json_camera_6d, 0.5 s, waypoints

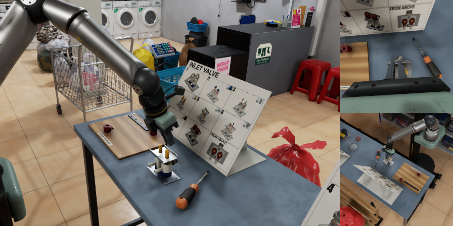R -2 86 938, 28 76 59, 56 37 -74, 8. Base. Camera 582, 3 -90 -43
{"arm": {"position": [-0.002, 0.086, 0.938], "rotation": [0.777, -0.540, 0.324, 0.565, 0.370, -0.737], "gripper": 0.008}, "base": [0.000, 0.000, 0.000]}

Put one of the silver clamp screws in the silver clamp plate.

{"arm": {"position": [-0.002, 0.100, 0.936], "rotation": [0.781, -0.537, 0.318, 0.558, 0.372, -0.742], "gripper": 0.006}, "base": [0.000, 0.000, 0.000]}
